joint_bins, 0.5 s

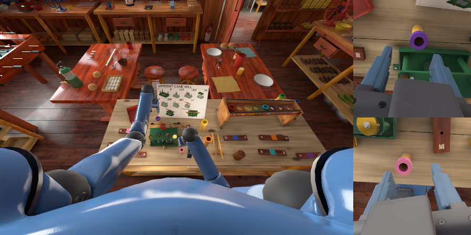R joints -30 -7 120 -3 -104 16, 372 -58 969, 15 4 -99, 24 -97 0, 57. L joints -4 33 68 1 -99 -3, 630 173 980, 3 -1 -100, -13 -99 1, 58. Torso joints 804. Base. Head 0 57. Camera 100 -1 1716, 54 0 -84, 0 -100 0

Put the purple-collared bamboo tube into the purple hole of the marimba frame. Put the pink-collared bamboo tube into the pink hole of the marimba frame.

129 128 129 128 128 127 154 128 128 128 128 128 128 159 99 128 128 128 128 128
